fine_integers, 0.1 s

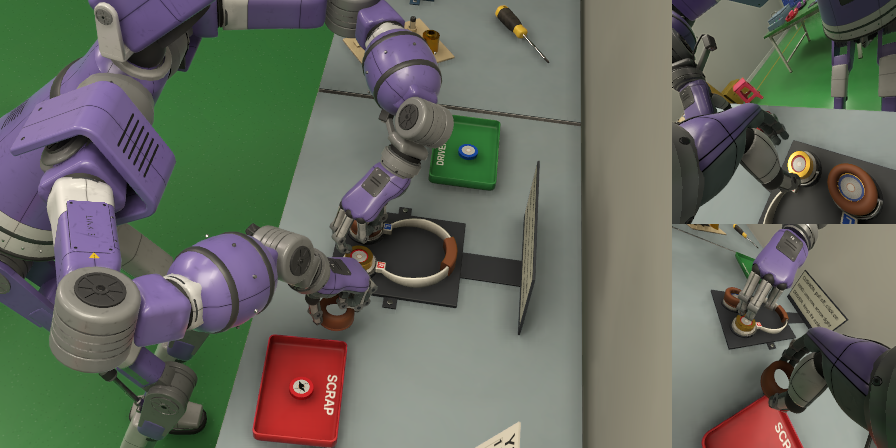R 435 -187 90, -1 -1 -100, 77 64 -1, 48, tips 15 15 124, 24 78 125, 7 79 125, -10 43 56. L 448 -23 90, 1 1 -100, 66 75 1, 56, tips 15 -11 124, 24 -82 125, 6 -82 125, -10 -40 65. Base. Camera 556 -1113 1274, -9 68 -73, 99 17 3
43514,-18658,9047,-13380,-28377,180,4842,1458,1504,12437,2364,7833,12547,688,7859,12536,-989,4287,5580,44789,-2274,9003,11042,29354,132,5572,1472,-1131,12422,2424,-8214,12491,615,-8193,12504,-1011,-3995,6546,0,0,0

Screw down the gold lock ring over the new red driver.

43999,-12963,9047,-15204,-27434,175,3341,1859,5806,11034,2062,5520,12043,634,5732,11911,-987,4291,5572,44745,778,12103,5920,30840,15,5598,1450,-1107,12434,2419,-8199,12490,613,-8200,12576,-1011,-4016,6532,-2,-4,1
